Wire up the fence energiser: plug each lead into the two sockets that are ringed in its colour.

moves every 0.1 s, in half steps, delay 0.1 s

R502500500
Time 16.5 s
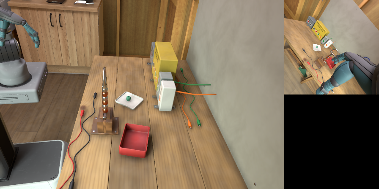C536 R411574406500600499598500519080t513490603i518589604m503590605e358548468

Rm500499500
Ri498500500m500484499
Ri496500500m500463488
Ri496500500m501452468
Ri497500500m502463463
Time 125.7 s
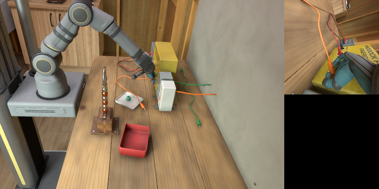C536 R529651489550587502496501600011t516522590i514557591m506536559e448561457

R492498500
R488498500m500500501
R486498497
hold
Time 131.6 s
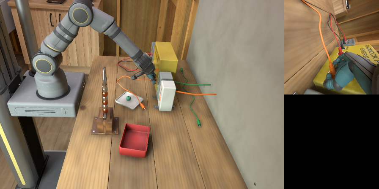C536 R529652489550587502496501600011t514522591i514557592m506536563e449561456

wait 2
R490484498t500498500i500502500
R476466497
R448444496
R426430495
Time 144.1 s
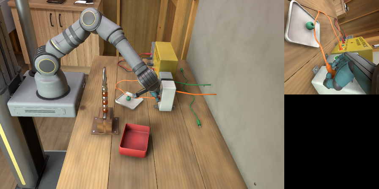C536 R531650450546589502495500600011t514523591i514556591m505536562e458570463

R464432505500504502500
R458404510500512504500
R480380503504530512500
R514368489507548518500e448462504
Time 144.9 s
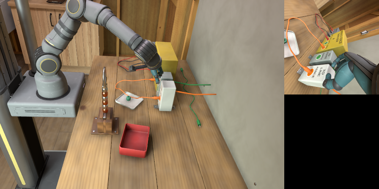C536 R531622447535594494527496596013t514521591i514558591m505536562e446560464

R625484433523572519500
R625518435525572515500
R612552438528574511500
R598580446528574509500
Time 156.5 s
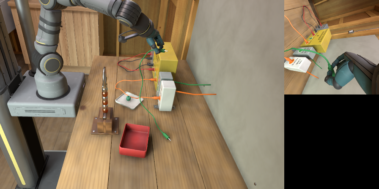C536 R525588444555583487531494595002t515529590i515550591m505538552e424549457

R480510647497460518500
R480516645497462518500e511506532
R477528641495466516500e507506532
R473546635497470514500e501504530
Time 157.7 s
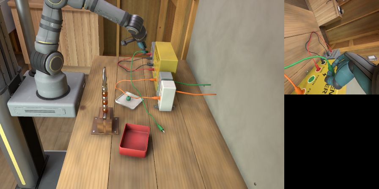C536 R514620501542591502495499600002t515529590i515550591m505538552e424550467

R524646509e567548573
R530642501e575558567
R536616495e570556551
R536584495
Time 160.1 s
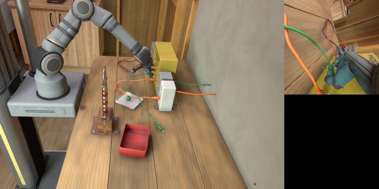C536 R524651503545589506488500599002t516529590i515550591m505538552e444565482

R520498499
R520500499m500500499
R520498497
hold
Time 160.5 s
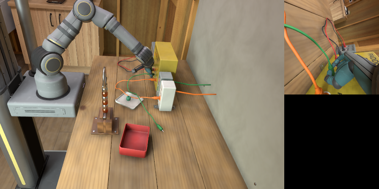C536 R526651503545589506488500599001t517530590i515550591m505538553e446567482

R518498497
R516498497
hold
hold
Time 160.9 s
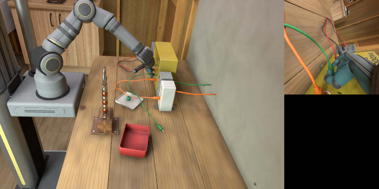C536 R527651503545589506487500599001t518530589i515550591m505538552e446567482

hold
hold
R514498495t499520488i504480487
R518500495t499520487i504480486
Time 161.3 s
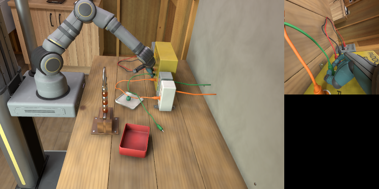C536 R527651503545589506487500599001t518530589i515550591m505538552e447567482

R522500493t499521487
R522500493i504479485
Rt501521486
hold
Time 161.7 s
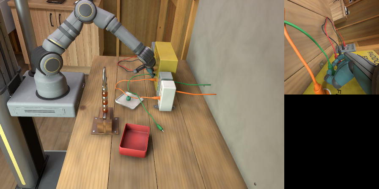C536 R528651503545589506487500599001t518531589i516551591m505538552e447568482

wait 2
R518498495
hold
R514498495t499517490i503482488
R508498496t498514492i502483490
R502498498t498513494i502485492
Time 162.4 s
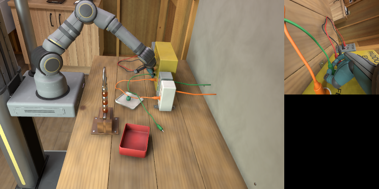C536 R528651503545589506487500599001t519531589i516551591m505538552e448568482

R494498500t498512494i502486492
R492498502t499506497i500492496
Rt501500500i500499500
Rt502500499i501501500
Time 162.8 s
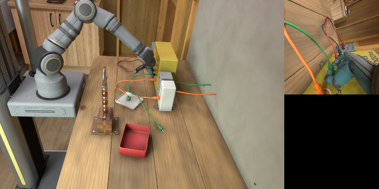C536 R528651503545589506488500599001t517530589i515551592m505538552e446567482

Rt502499499
Rt501499499i501502499
Rt501498500i500503500
Rt501497500i500504499
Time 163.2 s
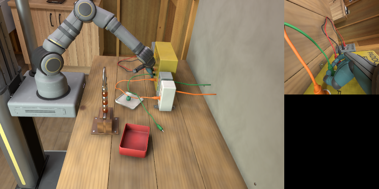C536 R527651503545589505488500599005t518527589i516553592m505538552e446567482

Ri500502500
Rt500499500
Rt498499500i499500500m500499503
Rt497499501m500498506
R500498498t497498501m500499507
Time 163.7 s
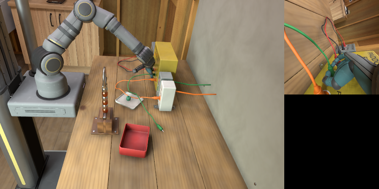C536 R527651503545589506488500599009t518525589i516555591m505538554e446567482

Rt497498501m500499506
Rm500500504
Rm500500503
hold
hold
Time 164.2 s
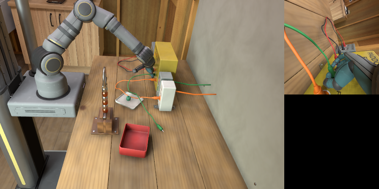C536 R527651503545589506488500599010t515523590i515555591m505536562e446567482

R490482498t499497500i499503500
R478466493
R447446480500504500500e441450478
R423438461498510500500e416432459
R427438425496524500500
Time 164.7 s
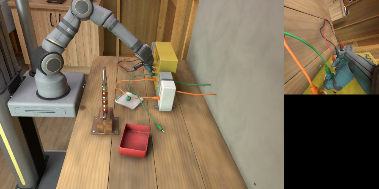C536 R524647502545589505488500599014t514521590i514558591m505536562e442563481

R448442390494536500500
R471450361492546500500
R486454349490552500500
R498466344490556502500
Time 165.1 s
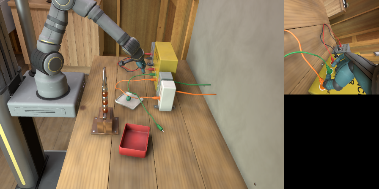C536 R514637488546589496505503600014t514520590i514558591m505536562e428553470

R510478342488558502500
R524496343488560502500e499498486
R534512345488560502500e527508521
R544528350488558502500
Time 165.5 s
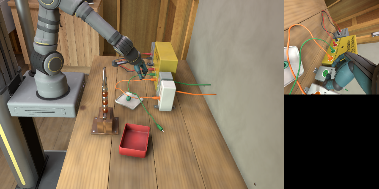C536 R514633463541588477535508593014t514520590i514558591m505536562e422549460

R552542352488558504500
R558552356488556504500
R561562362490556506500
R565568368492554506500e619578527
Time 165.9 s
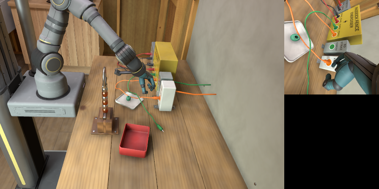C536 R521638438529587460562514577014t514520590i514558591m505536562e433554467

R565570376492552506500e616586514
R554560400494542504500e594578504
R541546428494530502500
R524528457496518500500
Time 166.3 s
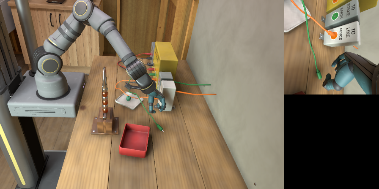C536 R530649418513586450581520556014t514520590i514558591m505536562e452566470

hold
hold
hold
hold
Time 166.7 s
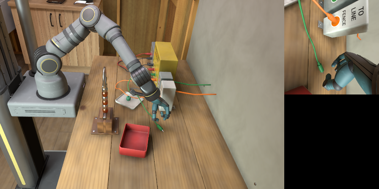C536 R532652412509585448585521549014t514520590i514558591m505536562e456571469

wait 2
R502516500502498496500
R502532498504496492500
R502548498506496492500
R500552498t500503500i500497500
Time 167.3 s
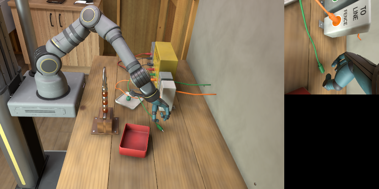C536 R532654412511585448585519549014t514520590i514558591m505536562e457571468

R500546500502498496500t501505500i501495500
R500534500
R500520500i501495500
Rt500502500i500495500
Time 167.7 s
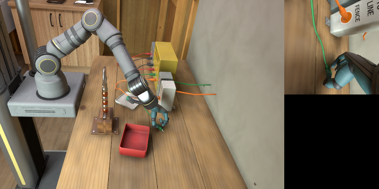C536 R533662412514585450585516551009t515524590i515554591m505536562e459573466

Ri500495500
Rt500502500i500495500
Rt500501500i500497500
Rt500502498i500497498
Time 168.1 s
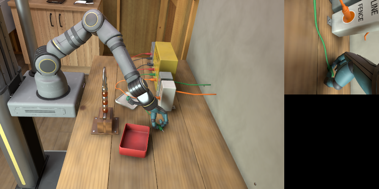C536 R533663412514585450585516551004t515526591i515550592m505536562e459573465

Rt500506496i501494496m500500497
R498502498500502500500t501510495i502491494
R498502498t501506497i501495497
Rt500503499i500497499m500500497
